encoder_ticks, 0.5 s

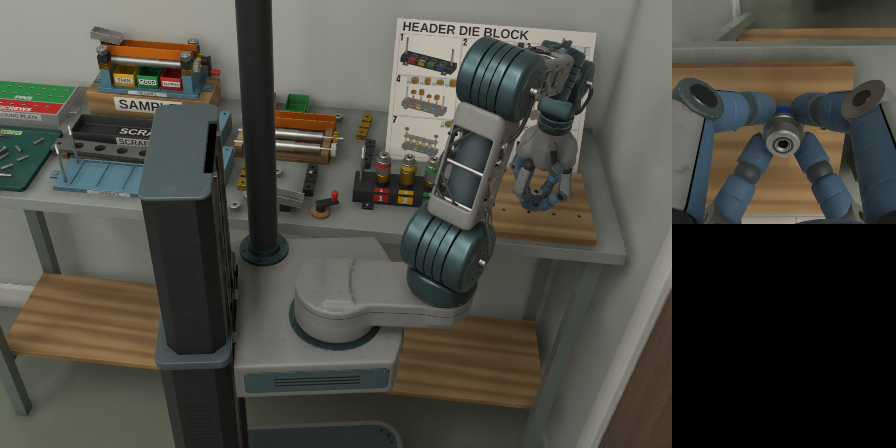R joints 5 -53 8 111 0 61 -77, 456 238 92, 0 1 -100, -56 83 0, 24, tips 0 -21 157, 20 0 157, 0 21 157, -23 0 157. Torso joints 545. Base. Camera -25 -837 963, 7 75 -65, 100 -7 3
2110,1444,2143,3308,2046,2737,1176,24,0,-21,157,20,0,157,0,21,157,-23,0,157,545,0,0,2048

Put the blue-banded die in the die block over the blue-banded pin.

2005,1407,2071,3259,2044,2865,1314,9,0,-10,152,2,0,148,0,3,148,-6,0,149,545,0,0,2048
